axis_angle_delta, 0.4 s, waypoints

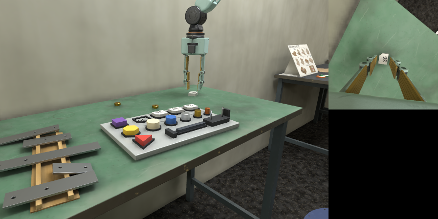R 339 -772 903, 0 0 -100, -47 88 0, 52. Base. Camera 1178 78 1153, -58 -76 -31, -80 61 0

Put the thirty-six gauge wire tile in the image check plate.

position: 0.0 0.1 -1.8; rotation: 0.00 0.00 -1.00 0.5
